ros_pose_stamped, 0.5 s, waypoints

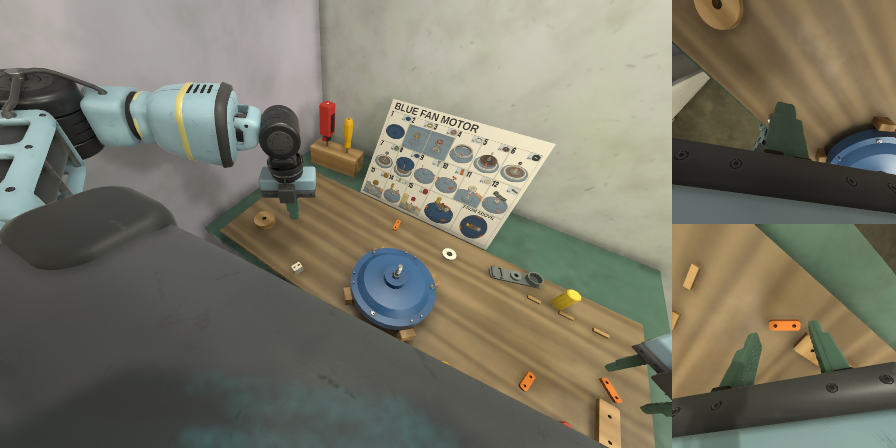R 398 -409 65, -1 0 -100, -73 -68 1, 53. L 409 304 149, -1 1 -100, 48 -88 -1, 0. Base. Camera 109 35 577, 57 30 -77, 46 -89 0
right_pose: {position: {x: 0.3979, y: -0.4091, z: 0.0650}, orientation: {x: 0.916, y: -0.401, z: -0.005, w: 0.002}}
right_gripper: {position: 0.0532}
left_pose: {position: {x: 0.4087, y: 0.3038, z: 0.1489}, orientation: {x: -0.969, y: -0.246, z: 0.004, w: 0.006}}
left_gripper: {position: 0.0000}
base: {forward: 0.0000, left: 0.0000, turn_left: 0.000}

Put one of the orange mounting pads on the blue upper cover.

right_pose: {position: {x: 0.3972, y: -0.4091, z: 0.0491}, orientation: {x: 0.862, y: -0.507, z: -0.005, w: 0.001}}
left_pose: {position: {x: 0.4088, y: 0.3038, z: 0.1490}, orientation: {x: -0.969, y: -0.246, z: 0.004, w: 0.006}}
left_gripper: {position: 0.0014}
base: {forward: 0.0000, left: 0.0001, turn_left: 0.000}
